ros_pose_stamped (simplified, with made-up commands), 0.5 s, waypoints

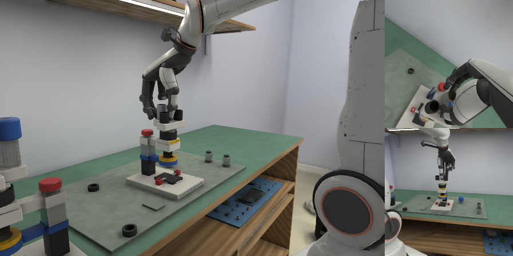R 596 78 232, -4 -1 -100, 96 29 -4, 42, tips 21 34 176, 34 97 178, 8 98 177, -14 57 92, -30 56 83. Base. Camera -117 462 359, 80 -56 -21, -57 -82 1
pose: {position: {x: 0.5955, y: 0.0779, z: 0.2316}, orientation: {x: -0.597, y: -0.802, z: 0.014, w: 0.013}}
gripper: {position: 0.0425}
thumb: {thumb_x: 0.0211, thumb_y: 0.0337, thumb_z: 0.1761}
index: {index_x: 0.0337, index_y: 0.0973, index_z: 0.1778}
middle: {middle_x: 0.0085, middle_y: 0.0976, middle_z: 0.1774}
ring: {ring_x: -0.0138, ring_y: 0.0572, ring_z: 0.0922}
little: {little_x: -0.0302, little_y: 0.0559, little_z: 0.0832}
base: {forward: 0.0000, left: 0.0000, turn_left: 0.000}

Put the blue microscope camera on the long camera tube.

pose: {position: {x: 0.6037, y: 0.0722, z: 0.2916}, orientation: {x: -0.596, y: -0.803, z: 0.002, w: 0.001}}
gripper: {position: 0.0453}
thumb: {thumb_x: 0.0211, thumb_y: 0.0330, thumb_z: 0.1770}
index: {index_x: 0.0337, index_y: 0.0994, index_z: 0.1778}
middle: {middle_x: 0.0085, middle_y: 0.0990, middle_z: 0.1774}
ring: {ring_x: -0.0138, ring_y: 0.0573, ring_z: 0.0943}
little: {little_x: -0.0295, little_y: 0.0559, little_z: 0.0851}
base: {forward: -0.0001, left: 0.0003, turn_left: 0.000}
